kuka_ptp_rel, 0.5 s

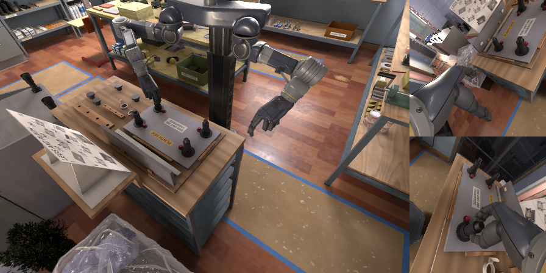R joints 71 92 -96 120 98 -47 -18, 387 -153 955, 2 0 -100, 47 89 1, 28, tips 15 24 124, 25 67 126, 6 66 125, -9 42 57, -22 40 52. L joints 82 82 -59 80 100 -91 -39, 449 440 1068, 0 0 -100, -79 62 0, 96, tips 15 12 123, 23 -106 124, 6 -106 125, -10 -40 66, -22 -39 60. Torso joints 562. Base. Camera 1001 509 1605, -57 -34 -75, -48 88 -4

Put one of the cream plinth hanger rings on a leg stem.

R: PTP_REL {A1 0.48, A2 2.13, A3 3.51, A4 0.34, A5 3.31, A6 -1.97, A7 0.36}
R: GRIP(53.7)
R: SET_thumb({thumb_x -0.2, thumb_y -11.6, thumb_z 0.1})
R: SET_index({index_x 0.0, index_y 12.2, index_z 0.1})
R: SET_middle({middle_x -0.1, middle_y 13.2, middle_z 0.1})
R: SET_ring({ring_x -0.1, ring_y -0.9, ring_z 6.2})
R: SET_little({little_x 0.1, little_y -1.9, little_z 4.4})
L: PTP_REL {A1 -0.06, A2 0.22, A3 0.14, A4 -0.11, A5 0.14, A6 -0.14, A7 0.08}
SET_torso({t1 -1.8})
